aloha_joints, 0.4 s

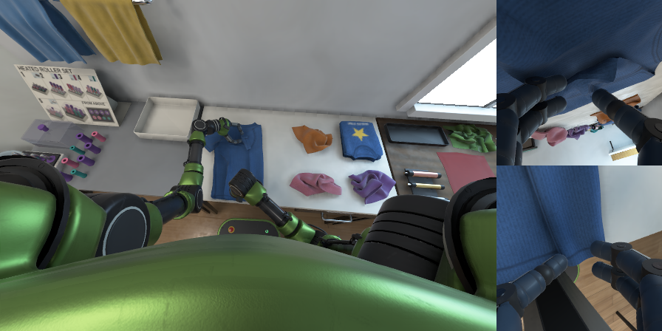R joints -53 -9 118 5 -97 148, 275 -9 824, 0 -46 -89, -7 -88 46, 22, tips 0 -20 146, 12 19 147, -12 19 146. L joints 4 15 73 69 -60 139, 613 76 820, 0 -70 -72, 87 -36 35, 24, tips 0 21 145, 12 -20 147, -12 -19 147. Torso joints 617. Base. Head 3 66. Camera 92 4 1600, 41 2 -91, 5 -100 0
[0.077, 0.255, 1.280, 1.207, -1.039, 2.420, 0.19, 0.000, 0.021, 0.145, 0.012, -0.020, 0.147, -0.012, -0.019, 0.147, -0.931, -0.161, 2.051, 0.090, -1.685, 2.575, 0.17, 0.000, -0.020, 0.146, 0.012, 0.019, 0.147, -0.012, 0.019, 0.146, 0.617, 0.000, 0.000, 0.000, 0.049, 1.151]

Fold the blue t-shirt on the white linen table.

[0.113, 0.251, 1.425, 1.060, -1.155, 2.493, 0.19, 0.000, 0.021, 0.145, 0.012, -0.019, 0.147, -0.012, -0.019, 0.147, -0.927, -0.135, 2.112, 0.135, -1.723, 2.587, 0.18, 0.000, -0.020, 0.146, 0.012, 0.020, 0.147, -0.012, 0.019, 0.146, 0.617, 0.000, 0.000, 0.000, 0.049, 1.151]
